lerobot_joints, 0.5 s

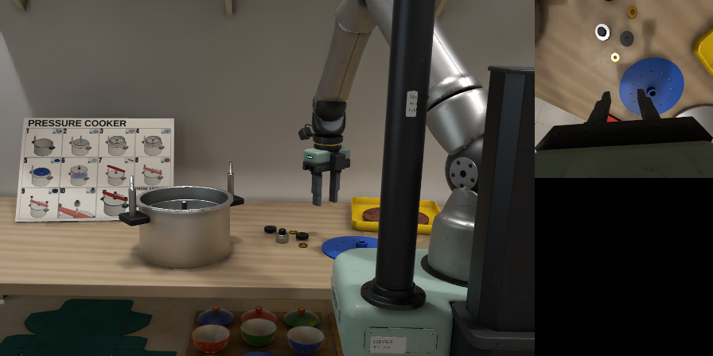R joints -36 35 -18 105 15 42 -30, 508 196 131, 0 0 -100, 65 -76 0, 44. Torso joints 580. Base. Camera -830 323 498, 97 1 -23, 1 -100 2
{"j1.pos": -36.1, "j2.pos": 35.5, "j3.pos": -17.5, "j4.pos": 105.2, "j5.pos": 15.4, "j6.pos": 41.8, "j7.pos": -30.1, "grip.pos": 40, "t1.pos": 580.2, "forward.pos": 0.0, "left.pos": 0.0, "turn_left.pos": 0.0}

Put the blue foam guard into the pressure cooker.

{"j1.pos": -25.2, "j2.pos": 40.9, "j3.pos": -15.5, "j4.pos": 109.5, "j5.pos": 19.0, "j6.pos": 32.2, "j7.pos": -43.1, "grip.pos": 40, "t1.pos": 580.1, "forward.pos": -0.1, "left.pos": 0.0, "turn_left.pos": 0.0}
